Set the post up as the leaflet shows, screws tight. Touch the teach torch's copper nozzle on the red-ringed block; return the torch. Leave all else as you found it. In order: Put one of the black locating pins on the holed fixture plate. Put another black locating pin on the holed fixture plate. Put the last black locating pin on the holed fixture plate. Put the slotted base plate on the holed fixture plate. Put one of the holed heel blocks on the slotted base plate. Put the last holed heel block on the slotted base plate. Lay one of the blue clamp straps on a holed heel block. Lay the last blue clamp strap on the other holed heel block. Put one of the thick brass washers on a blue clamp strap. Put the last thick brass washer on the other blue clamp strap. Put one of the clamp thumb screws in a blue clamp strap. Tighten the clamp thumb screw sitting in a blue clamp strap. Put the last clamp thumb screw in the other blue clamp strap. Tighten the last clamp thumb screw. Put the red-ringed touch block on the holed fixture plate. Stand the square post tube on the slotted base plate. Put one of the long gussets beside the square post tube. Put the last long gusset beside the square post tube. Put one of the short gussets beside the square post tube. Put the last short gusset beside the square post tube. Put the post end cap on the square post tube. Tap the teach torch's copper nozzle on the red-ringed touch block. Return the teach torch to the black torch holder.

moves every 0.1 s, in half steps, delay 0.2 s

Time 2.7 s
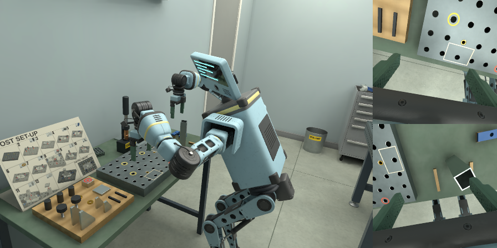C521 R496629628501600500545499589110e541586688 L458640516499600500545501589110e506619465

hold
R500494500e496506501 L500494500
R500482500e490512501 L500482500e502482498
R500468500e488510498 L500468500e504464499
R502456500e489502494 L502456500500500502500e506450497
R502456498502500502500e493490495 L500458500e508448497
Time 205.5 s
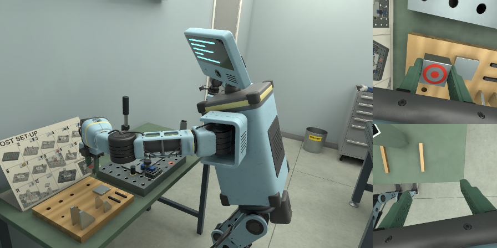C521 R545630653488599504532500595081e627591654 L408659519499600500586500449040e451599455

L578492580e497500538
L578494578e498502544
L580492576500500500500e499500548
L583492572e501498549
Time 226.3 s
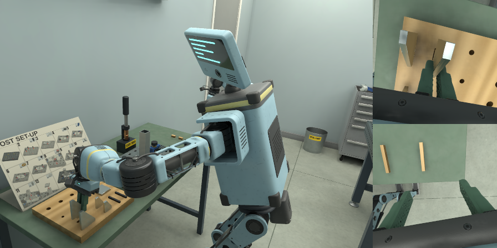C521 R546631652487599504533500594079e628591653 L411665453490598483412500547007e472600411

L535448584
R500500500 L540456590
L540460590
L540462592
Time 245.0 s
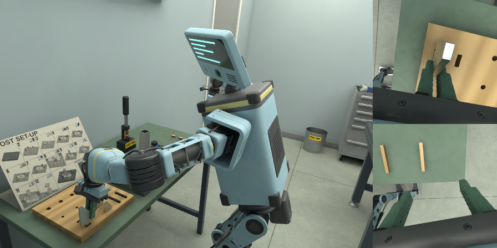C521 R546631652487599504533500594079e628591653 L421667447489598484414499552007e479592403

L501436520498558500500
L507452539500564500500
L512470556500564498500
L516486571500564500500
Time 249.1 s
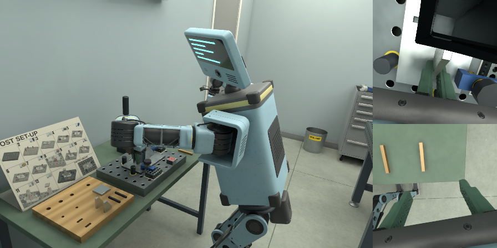C521 R546631652487599504533500594079e628591653 L446669548508598517588501453007e450593466

L500500500
hold
hold
hold
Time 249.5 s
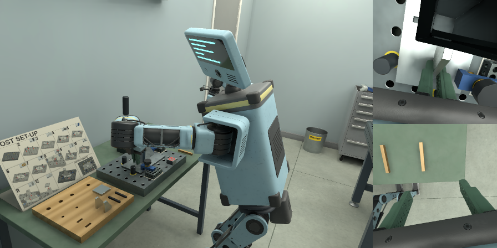C521 R546631652488599504533500594079e628591653 L446669548508598517588501453007e450593466

hold
hold
L500500500500500500512
hold
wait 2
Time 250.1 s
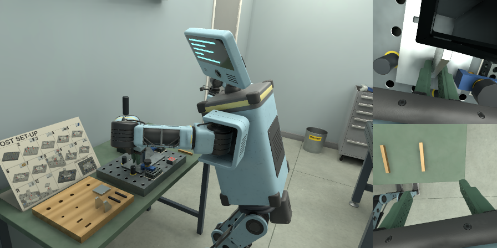C521 R546631652487599504533500594079e628591653 L446669548508598517588501453019e450593466

L498490498500498500500
L497466494500494500500
L494448485500480498500
L488446468502458498500
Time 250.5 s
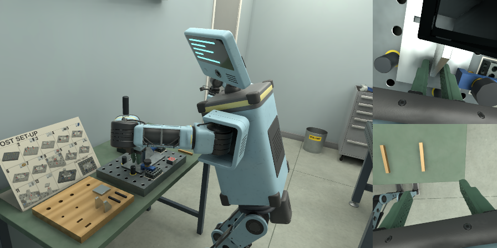C521 R546631652487599504533500594079e628591653 L446666547508598517589501455019e450592464

L482458453504442499500e507470438
L479474451504438499500
L479490451504438501500
L479500449502436500500
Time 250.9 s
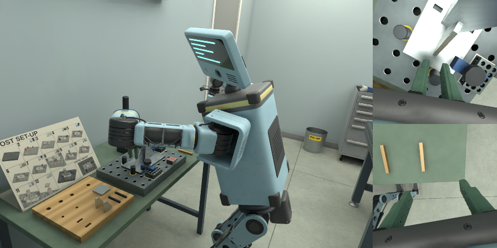C521 R546631652487599504533500594079e628591653 L442656537500597522600501498019e452586453

L479502449504436501500
L479502449504436501500e513494453
L479502449504436501500
L479502449504436501500
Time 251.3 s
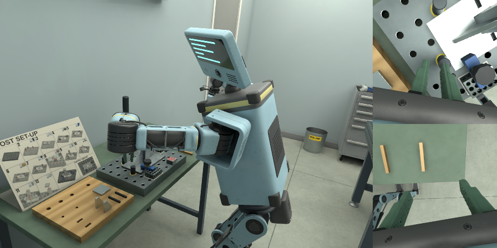C521 R546631652487599504533500594079e628591653 L437656526488597522589501545019e455585441

L479504447502436502503
L479504447502436502500
L477504446502434502500e512500471
L479504445501436504500e512498475
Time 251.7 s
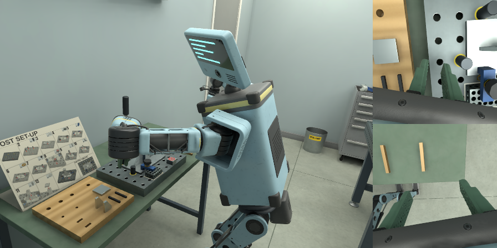C521 R546631652487599504533500594079e628591653 L433657515478596517562500578022e458586432

L479502445501436504500e512500475
L482504443501436504500e511506477
L481502445501436504500e508504485
L482504443500436502500e508504485
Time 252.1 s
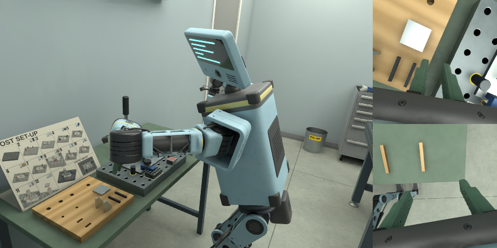C521 R546631652487599504533500594079e628591653 L429658503470595506517500598022e461587427

L480504443499436504500e505504491
L482502443499436504500
L486504443497436504500
L484502443497436504500
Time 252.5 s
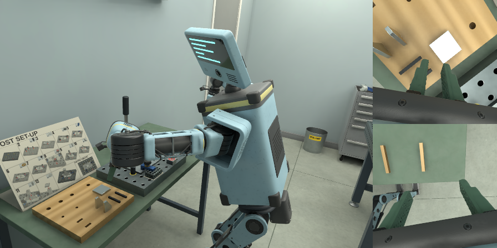C521 R546631652487599504533500594079e628591653 L425659488469594488463499593022e462588424

L484508443497436504500
L486510443497436504500e503502496
L487516448498440502500e500502502
L490524458498452502500
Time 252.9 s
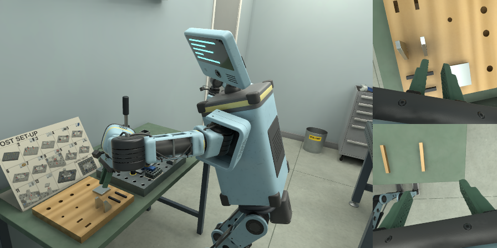C521 R546631652487599504533500594079e628591653 L422660477475593474428499569022e463589422

L496528473498468502500
L498514488498486502500
hold
L500498500500500500500
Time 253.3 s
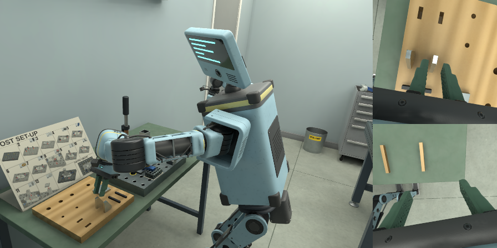C521 R546631652487599504533500594079e628591653 L421665471481593467412499548022e463591423

hold
L500504500
L500512500
L500524500
L500538500
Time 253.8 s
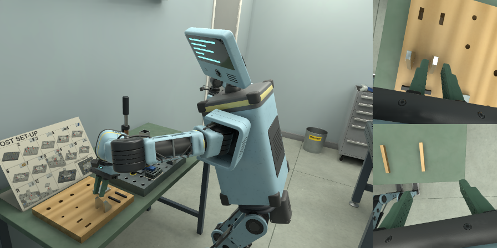C521 R546631652487599504533500594079e628591653 L421665471482593467412499548022e462591423

L502544500
L500538500
L500526502
hold
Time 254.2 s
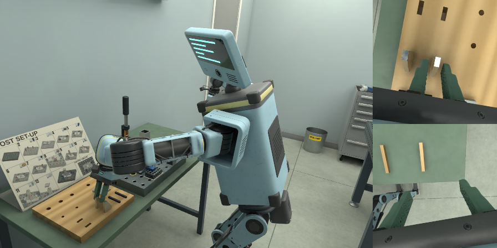C521 R546631652487599504533500594079e628591653 L421673471482593467412500548022e462594425

L500502500
L500500500500500500477
hold
hold
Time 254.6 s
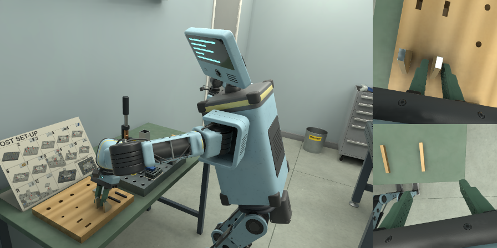C521 R546631652487599504533500594079e628591653 L421675471482593467412499548022e461595425

hold
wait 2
L500492500
L500482500
L500472500e500484498
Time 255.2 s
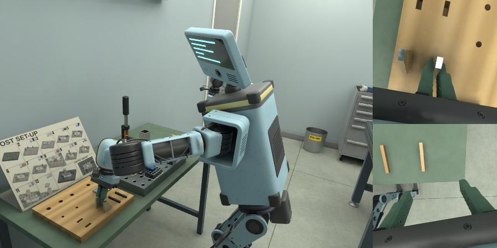C521 R546631652487599504533500594079e628591653 L421675471482593467412500548007e461595425

L500468500500502500500
L498462502500514500500
L497456504500530500500
L498460512500548500500
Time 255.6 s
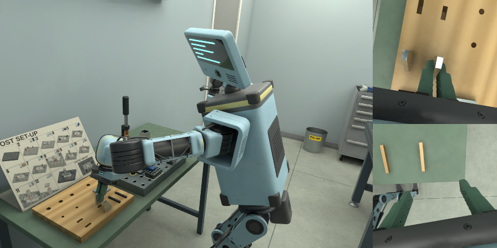C521 R546631652487599504533500594079e628591653 L421669471481593468413499550007e462592423

L500468526500560500500
L503478539498564500500e505488493
L504486547500564500500e502488498
L507492553500564498500
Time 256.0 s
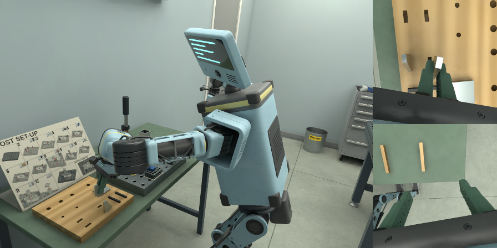C521 R546631652487599504533500594079e628591653 L421661476469593479443500582007e465589419

L508494556500564500500
L510496558500566500500
L510494560502566500500
L510494560502564500500e495492509
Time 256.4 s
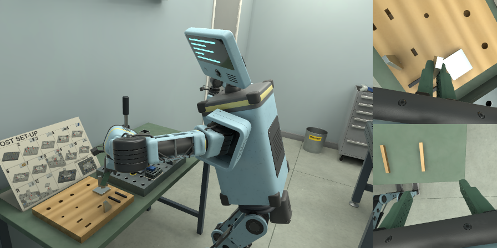C521 R546631652487599504533500594079e628591653 L422659489462593496490500599007e464589420

L510496558500564500500
L512496558500564500500
L514494559500564500500
L514494557500566500500
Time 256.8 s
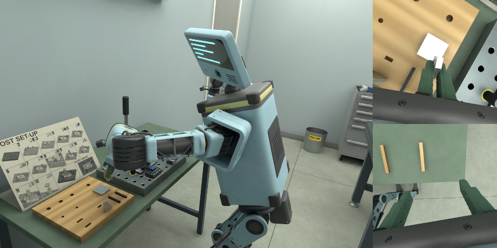C521 R546631652487599504533500594079e628591653 L424658500464593512533500595007e463587422

L514496557500566498500e489492521
L514498557500564498500e486490526
L514496557500564500500e486492528
L516496557502564500500
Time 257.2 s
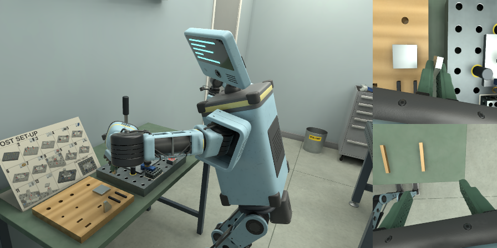C521 R546631652487599504533500594079e628591653 L427657513475593528574500567007e460586427

L516494557502566500500
L517498553500566500500
L515494553500566502500
L517496553500566500500e483504552
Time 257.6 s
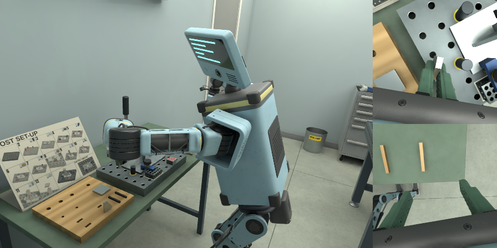C521 R546631652488599504533500594079e628591653 L431656527493593537598500518007e456587436

L517496553500564500500e484504556
L517494551502564500500e483510562
L517496549500566500500
L515496549500566502500
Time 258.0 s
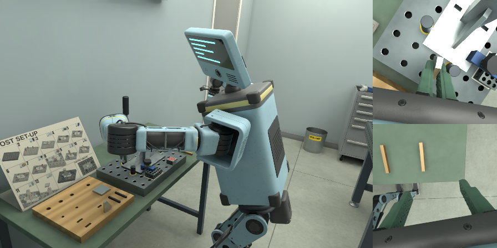C521 R546631652487599504533500594079e628591653 L434655539512593536595500469007e453588448

L515494551502566502500
L515496549500564500500
L515496549500564500500e502506589
L513496548500566500500e507502594
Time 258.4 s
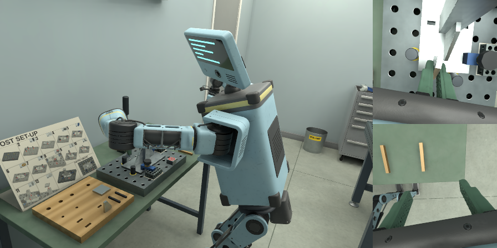C521 R546631652487599504533500594079e628591653 L438654549528593526568500427007e450592465

L511496548500566502500e513506595
L512500544500564502500e519510596
L512496544502564500500e527506597
L511504540502564500500e533508597
